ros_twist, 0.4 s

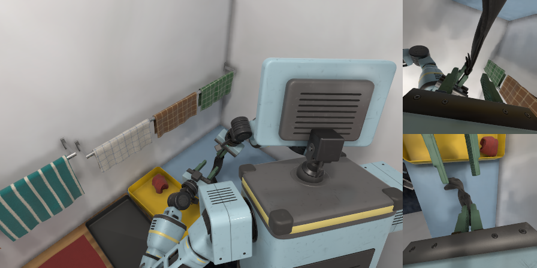R 426 136 271, 27 24 -93, 68 64 36, 6. L 381 194 252, 67 -74 0, 74 67 0, 51. Base. Camera -264 391 1099, 70 -17 -70, -21 -98 2

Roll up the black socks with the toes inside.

right_twist: {linear: {x: 0.000, y: 0.000, z: 0.000}, angular: {x: 0.00, y: 0.00, z: 0.00}}
right_gripper: {position: 0.005}
left_twist: {linear: {x: 0.023, y: -0.028, z: -0.003}, angular: {x: 0.00, y: 0.00, z: 0.00}}
left_gripper: {position: 0.051}
cmd_vel: {linear: {x: 0.000, y: 0.000}, angular: {z: 0.000}}
